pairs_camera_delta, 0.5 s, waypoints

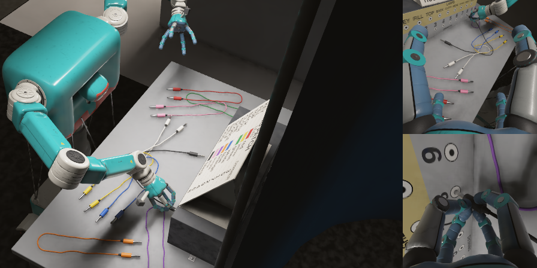R -111 255 1712, 55 74 39, -21 -33 92, 8, tips 0 -6 119, 17 0 123, 0 15 123, -4 0 118. L -96 -363 1937, -1 95 -31, -32 -30 -90, 126, tips 0 73 123, 73 0 123, 0 -73 123, -73 0 123. Base. Camera 1513, 13 -66 -74

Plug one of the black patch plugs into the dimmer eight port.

R: position x=+4 y=+2 z=-1 rotation rx=+0.0 ry=+0.3 rz=+0.0 grip=-8 thumb thumb_x=+0 thumb_y=+9 thumb_z=-6 index index_x=-26 index_y=+0 index_z=-16 middle middle_x=+0 middle_y=-25 middle_z=-16 ring ring_x=+13 ring_y=+0 ring_z=-9 | L: rotation rx=+0.0 ry=+0.0 rz=+0.0 | base forward=+0 left=+0 turn_left=+0.0
